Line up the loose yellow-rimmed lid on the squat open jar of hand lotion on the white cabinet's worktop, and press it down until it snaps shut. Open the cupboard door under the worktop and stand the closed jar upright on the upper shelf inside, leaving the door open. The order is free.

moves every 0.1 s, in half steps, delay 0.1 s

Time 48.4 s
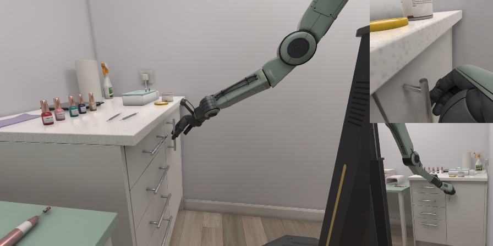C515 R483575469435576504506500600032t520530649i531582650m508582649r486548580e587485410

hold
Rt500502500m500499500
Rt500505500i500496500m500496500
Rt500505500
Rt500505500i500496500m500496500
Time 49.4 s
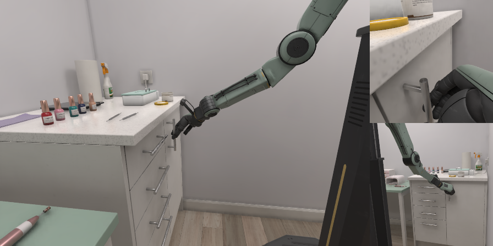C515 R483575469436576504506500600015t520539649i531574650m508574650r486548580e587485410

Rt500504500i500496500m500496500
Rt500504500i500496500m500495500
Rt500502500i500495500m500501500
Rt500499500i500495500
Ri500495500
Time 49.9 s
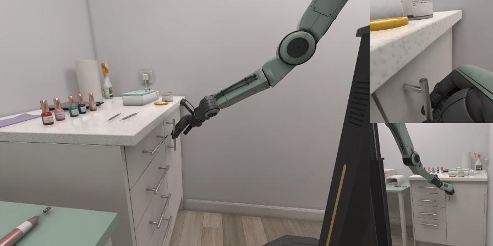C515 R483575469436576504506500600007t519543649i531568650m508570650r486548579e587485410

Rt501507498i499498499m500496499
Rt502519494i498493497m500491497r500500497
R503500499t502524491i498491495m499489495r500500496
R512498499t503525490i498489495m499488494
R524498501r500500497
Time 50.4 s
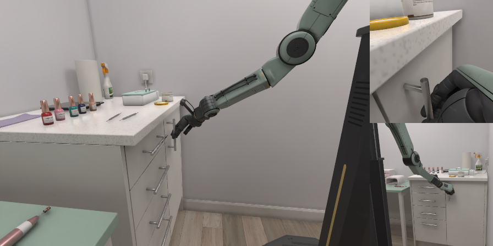C515 R483576468436576504506500600002t520546648i530565649m508570650r486548577e587486410

R544498502500498500500t503527488i497488495m499486493r500500497
R564498503t503530486i497486494m499485493r500500497
R583498508t503533484i496484493m499484492r500501497
R595498512499500502500r500501497
R602498520499498502500i497486494r500501497
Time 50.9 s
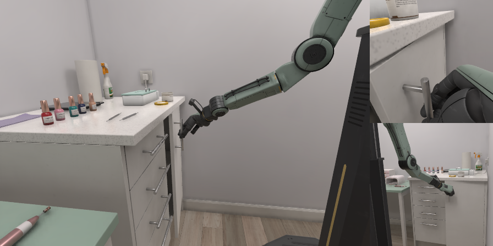C515 R495576469436577503504500600001t519547648i531564649m507569649r486549572e601492406

R600500528499496502500r500501497
R589500531
R578498532502498501500
R568498534502496501500t507532485r500502499
R555500532499496502500
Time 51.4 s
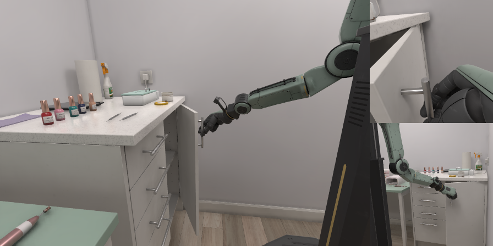C515 R520575475436577500501500600000t517548647i531564649m506570649r486550568e622496399

R547500530499496502500
R543500530
R543500530502498501500i496486493m501481491
R540500531500496500500
R538500532500496500500
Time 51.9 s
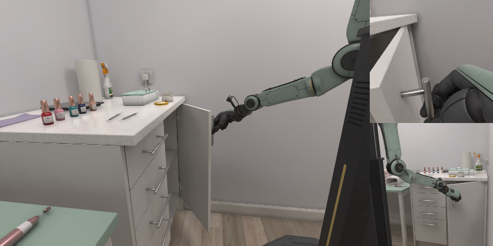C515 R534575483436577497496500600000t517548647i531564649m507571649r486552567e626496397

R536498531501496503500
R535498533501496503500
R538498537500494500500
R540498545500492500500t509531486m498480490
R544500551501492503500
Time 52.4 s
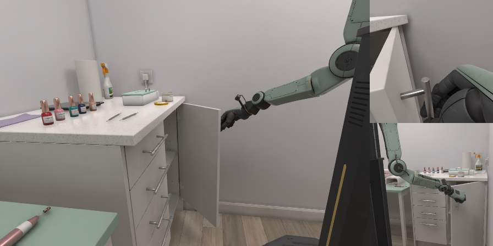C515 R544576491437577494491501600000t517548647i531564649m509571650r486552567e626496399

R546498559501490503500
R551498573499488502500
R552498580499486502500
R545498576500486500500
R532498565500488500500t511531486m497478489
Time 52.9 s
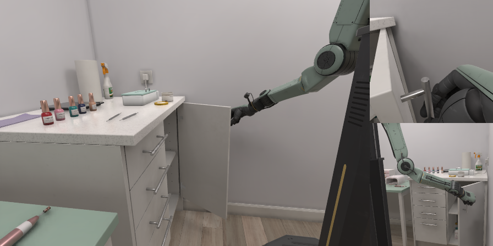C515 R558576508437576486479500598000t516548647i531564649m509572650r486552567e624494415

R524498550500492500500
R516498535500496500500
R511498514
Rt505529486i497489495
hold
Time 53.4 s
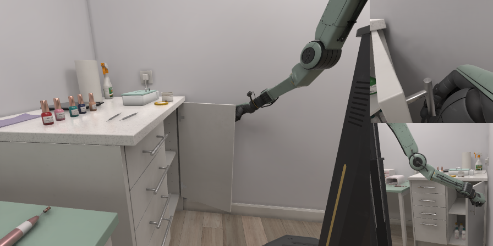C515 R563575521438576482472500596000t522549647i531561648m505571650r486552567e623489431

hold
R505500498t502518493i498493497m501486494
Rt500503499i500499499m500498499
R505500498t500499500i500501500m500501500
R505500498
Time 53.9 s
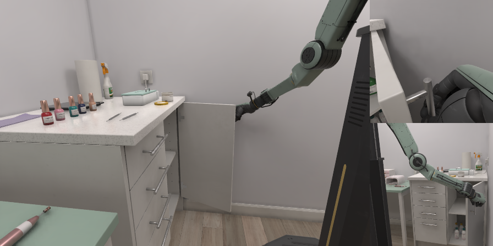C515 R563575521438577483472499596000t522549648i531562648m505572650r486552567e623489431

R504500500t500499500i499500500
R504502500i500500499m500499499
Rt500496499i500503499m499502499
R505500498t499490500i501510500m501507499r500498505
R516488499t498486501i500516501m501512499r500499506
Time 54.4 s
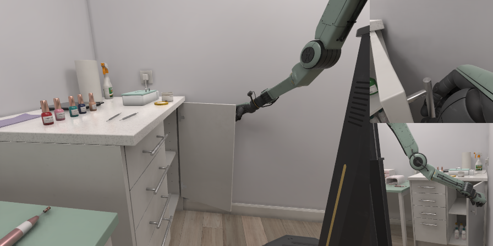C515 R564575522438576482472500596005t522547647i531566648m505575650r486552567e623488432

R527474500t498485501i500520501m503513500r500499506
R538458499t499487501i498521500m502511500r500499506
R547448495t500488500i497520499m502509500r500498505
R550438485t500488500i499509500m501509500r500498504
R552436472t500488500i501503501m500510500
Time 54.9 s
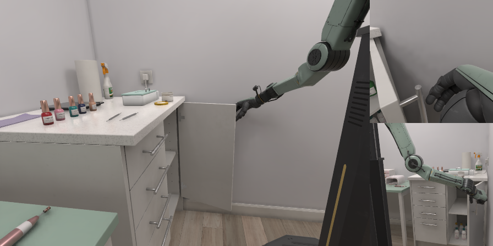C515 R573566522438577482473500596049t520526648i530596649m508592649r486549577e627491425

R554430464t500488500i501503501m500510500r500500502
R556424461t500489501i501506501m500511501r500500501
R542420456500496500500t500489500i500509500m500511500
R519416454499496497500t500489500i500510500m500510500
R479422456500494496500m500506500
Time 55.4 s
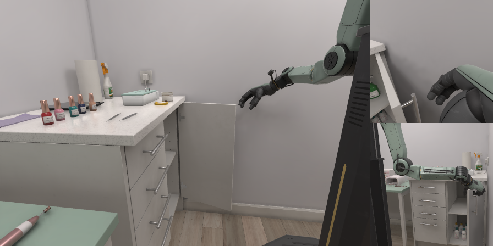C515 R587546512439577483472499596080t520508649i531605650m508609650r486548580e630495409

R440434463501492494500t500496500i500503500m500501500
R411452471502492492500
R401464479502494492500m500497500
R396470484503494495500
R396470484503492495500
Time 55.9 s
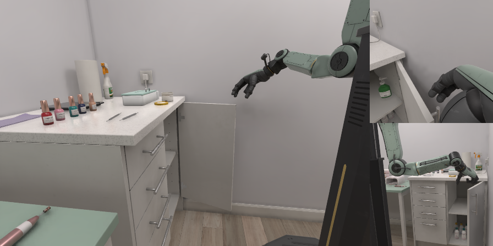C515 R571530503446582481468500595093t519500649i531612650m508613650r486548580e628496402

R399472483504494493500
R399472483504494493500
R397472482504494493500
R397472482504494493500
R399472483504494493500
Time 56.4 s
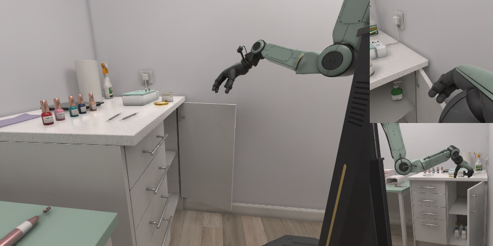C515 R543523498453586481462500593092t519500649i531612650m508612650r486548580e622495408

R399472483504494491500
R398474480505494489500
R397478478506494487500
R396482475507494486500
R395484472509494482500
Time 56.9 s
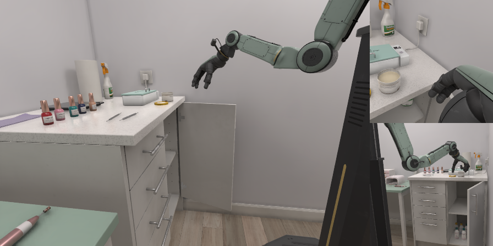C515 R515516493463591483457500590092t519500649i531612650m508612650r486548580e608491417

R395486472511492479500
R396490470513492478500
R398494467513494478500
R403498465514494476500
R417500469513494478500
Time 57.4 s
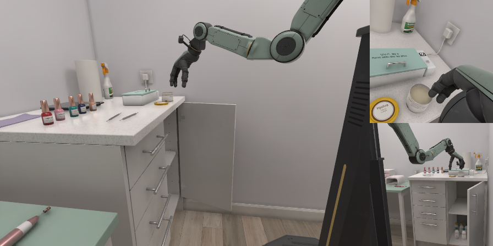C515 R487513485484598491451500587092t519500649i531612650m508612650r486548580e585481422

R432500475512496481500
R459500484508498488500
hold
hold
hold
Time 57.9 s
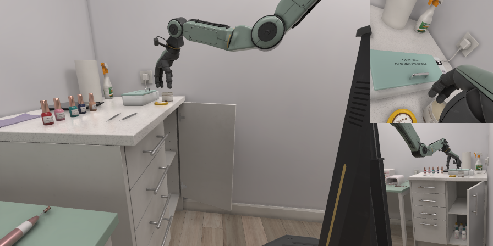C515 R472514479499600499449501586092t519500649i531612650m508612650r486548580e569472421

hold
R498500499
hold
R498500499
hold
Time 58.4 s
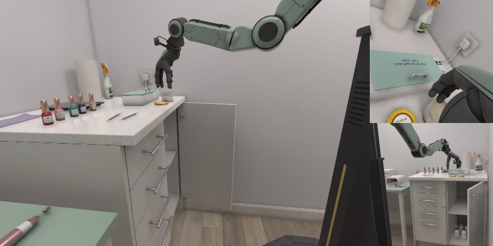C515 R472514479499600499449500586092t519500649i531612650m508612650r486548580e569472421

hold
R486522493501500498500
R471546486
R475554487501500498500
R487552494
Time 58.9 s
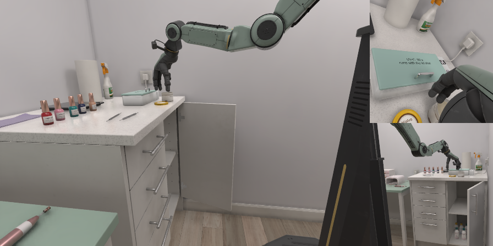C515 R469519478500600499449501586092t519500649i531612650m508612650r486548580e567470420

R497548496
R501542498
R500532500
R500524500
R500520500
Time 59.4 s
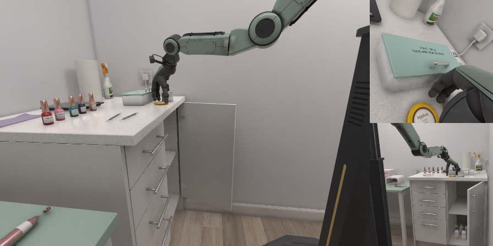C515 R467531477500600499449501586092t519500649i531612650m508612650r486548580e566469420

R502518501
R503514499
Rm500502501
hold
R503512499499500497500
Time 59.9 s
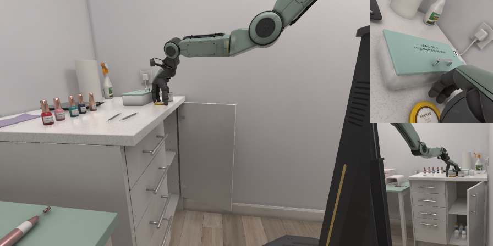C515 R467533477499600500449499586091t520501649i531612650m508611649r486548580e566469420

hold
Rm501503501
Rt500501500i500498500m501499501
Rt500505500i500494500m500495500
Rt500508500i500491500m500491500
Rt500512500i500490500m500488500
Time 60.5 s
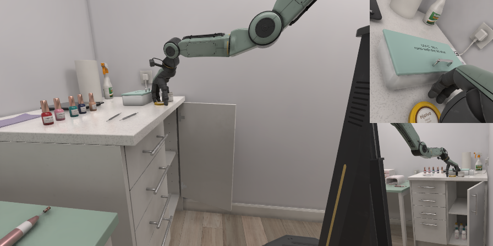C515 R467533477500600501449499586089t520501649i531607650m508610649r486548580e565469420

Rt500513500i500490500m500488500
Rt500513500i500489500m500488500
Rt500512500i500495500m500490500
Rt500512500i500495500m500496500
Rt500499500i500495500m500501500
Rt500501500i500499500m500499500
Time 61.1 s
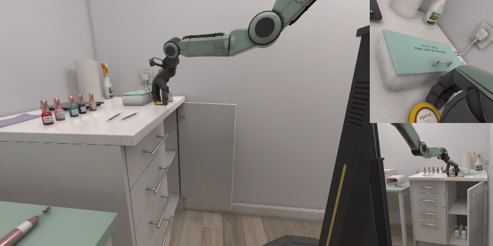C515 R467533477500600500449500586066t519511649i531596650m508596650r486548580e565469420

Rt500505500i500498500m500497500r500500499
Rt501510500i499497500m500496500r500500496
R504510497t501509500
R504496497t501510500m500495500r500500496
R503476499i500496500r500500497
R500448500t500508500m500495499r500500497
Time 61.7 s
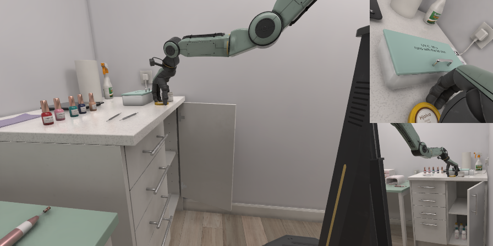C515 R467532477500600500449500586065t520511649i531596650m508596650r486548575e566469420

R502428501r500501497
R505414507500502500500
R511408519500506500500r500501497
R523430547498514499500
R538460575498520499500r500501497
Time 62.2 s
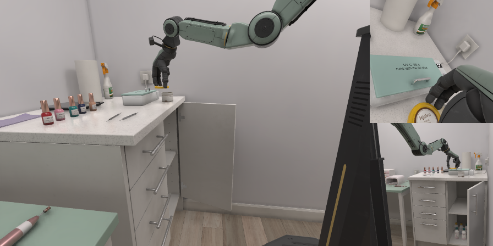C515 R469511480499600500452499587065t520511649i531595650m508595650r486550570e566469421

R545484588498524499500
R545494585500524500500
R538502571501522498500r500501499
R531504554501518498500
R516502530
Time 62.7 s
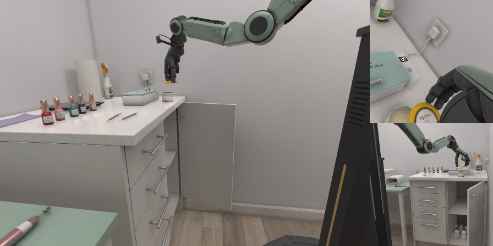C515 R480508501500600499471501596065t520511649i531595650m508595650r486551568e566465430

hold
hold
hold
hold
hold
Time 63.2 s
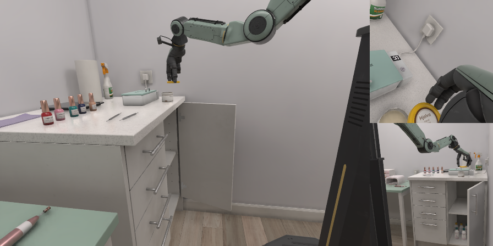C515 R481508504500600500473500596065t520511649i531595650m508595650r486551568e566464432

R502500501
hold
R503500499
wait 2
R479512489
R458528477
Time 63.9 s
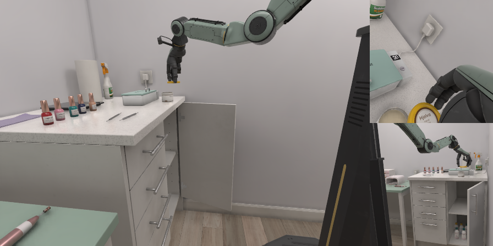C515 R481509504500600500473500596065t519511649i531595650m508595650r486551568e566465432

R455536473501502498500
R467536481
R483532489
R496524498
R502518501
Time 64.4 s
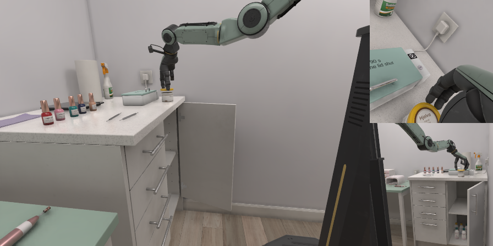C515 R472518499502600500474501597065t519511649i531595650m508595650r486551568e560459430

R502516501
R500514500
R500512500
hold
hold
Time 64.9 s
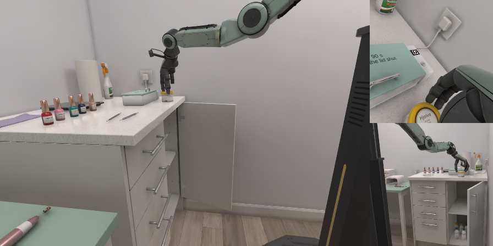C515 R473522499501600500474500597065t519511649i531595650m508595650r486551568e560459430

Rt500507500i499497500m500497500
Rt500502500i500499500m500499500
Rt500499500i500501500m500501500
hold
Rt500499500i500501500m500501500
Rt500499500i500501500m500501500
Rt500497500i500503500m500503500
Rt500496500i500506500m500506500r500499503
Rt500498500i500507500r500498507
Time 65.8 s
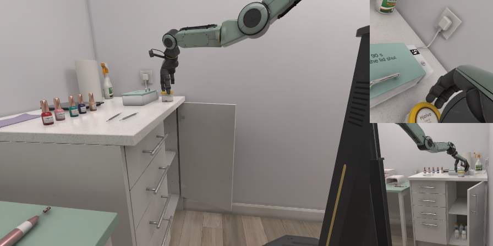C515 R473522499501600500474500597070t519508649i531597650m508598650r486551568e560459430

Rr500497508
R500496500t500502500i500502500r500499507
R502484496499500502500m500501500r500500505
R505472494t500502500r500500503
R506480496r500500502
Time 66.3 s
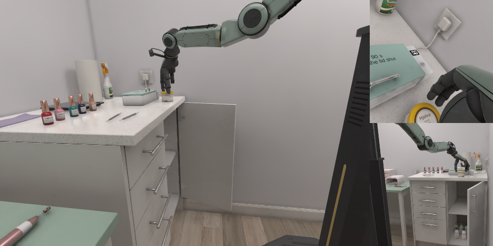C515 R473521499500600500474501597077t519507649i531604650m508603650r486549578e560460430

R501492498
hold
hold
hold
hold
